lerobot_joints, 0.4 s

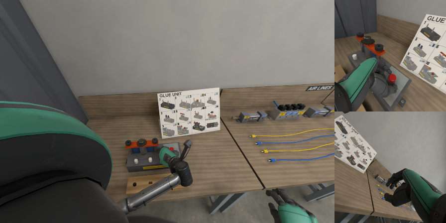R joints 20 74 -79 131 -66 -54 109, 365 -168 184, 70 11 -71, 65 31 69, 19, tips 15 30 124, 24 64 125, 6 64 125, -10 40 66, -22 39 59. L joints -12 12 -27 109 -51 -89 143, 388 238 90, 68 13 -72, 17 -98 -2, 23, tips 15 -21 124, 15 -73 126, 6 -44 71, -10 -40 62, -21 -39 57. Torso joints 418. Base. Head 34 40. Camera 73 48 667, 63 44 -64, 56 -83 0
{"right_j1.pos": 19.7, "right_j2.pos": 73.9, "right_j3.pos": -79.3, "right_j4.pos": 131.2, "right_j5.pos": -65.6, "right_j6.pos": -54.2, "right_j7.pos": 108.7, "right_grip.pos": 20, "right_thumb_x.pos": 15.0, "right_thumb_y.pos": 29.6, "right_thumb_z.pos": 124.2, "right_index_x.pos": 23.9, "right_index_y.pos": 63.8, "right_index_z.pos": 124.9, "right_middle_x.pos": 6.5, "right_middle_y.pos": 64.1, "right_middle_z.pos": 125.3, "right_ring_x.pos": -9.8, "right_ring_y.pos": 40.1, "right_ring_z.pos": 66.2, "right_little_x.pos": -21.5, "right_little_y.pos": 39.4, "right_little_z.pos": 59.2, "left_j1.pos": -12.1, "left_j2.pos": 11.6, "left_j3.pos": -27.1, "left_j4.pos": 108.8, "left_j5.pos": -50.8, "left_j6.pos": -88.9, "left_j7.pos": 143.4, "left_grip.pos": 24, "left_thumb_x.pos": 15.4, "left_thumb_y.pos": -20.8, "left_thumb_z.pos": 124.2, "left_index_x.pos": 15.4, "left_index_y.pos": -73.1, "left_index_z.pos": 125.5, "left_middle_x.pos": 6.3, "left_middle_y.pos": -44.1, "left_middle_z.pos": 71.3, "left_ring_x.pos": -9.7, "left_ring_y.pos": -39.9, "left_ring_z.pos": 61.6, "left_little_x.pos": -21.4, "left_little_y.pos": -38.9, "left_little_z.pos": 57.0, "t1.pos": 417.8, "forward.pos": 0.0, "left.pos": 0.0, "turn_left.pos": 0.0, "pan.pos": 34.4, "tilt.pos": 39.6}

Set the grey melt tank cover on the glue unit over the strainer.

{"right_j1.pos": 19.7, "right_j2.pos": 73.8, "right_j3.pos": -79.3, "right_j4.pos": 131.1, "right_j5.pos": -65.6, "right_j6.pos": -54.1, "right_j7.pos": 108.7, "right_grip.pos": 21, "right_thumb_x.pos": 14.9, "right_thumb_y.pos": 29.5, "right_thumb_z.pos": 124.2, "right_index_x.pos": 23.9, "right_index_y.pos": 63.8, "right_index_z.pos": 124.9, "right_middle_x.pos": 6.5, "right_middle_y.pos": 64.2, "right_middle_z.pos": 125.3, "right_ring_x.pos": -9.9, "right_ring_y.pos": 40.0, "right_ring_z.pos": 65.9, "right_little_x.pos": -21.5, "right_little_y.pos": 38.9, "right_little_z.pos": 59.2, "left_j1.pos": -14.4, "left_j2.pos": 13.8, "left_j3.pos": -26.9, "left_j4.pos": 122.9, "left_j5.pos": -50.5, "left_j6.pos": -96.5, "left_j7.pos": 135.3, "left_grip.pos": 24, "left_thumb_x.pos": 15.6, "left_thumb_y.pos": -21.3, "left_thumb_z.pos": 124.3, "left_index_x.pos": 15.4, "left_index_y.pos": -72.8, "left_index_z.pos": 125.5, "left_middle_x.pos": 6.3, "left_middle_y.pos": -43.6, "left_middle_z.pos": 74.2, "left_ring_x.pos": -9.6, "left_ring_y.pos": -40.0, "left_ring_z.pos": 64.9, "left_little_x.pos": -21.4, "left_little_y.pos": -39.0, "left_little_z.pos": 59.7, "t1.pos": 418.2, "forward.pos": 0.0, "left.pos": 0.1, "turn_left.pos": 0.0, "pan.pos": 34.3, "tilt.pos": 39.6}
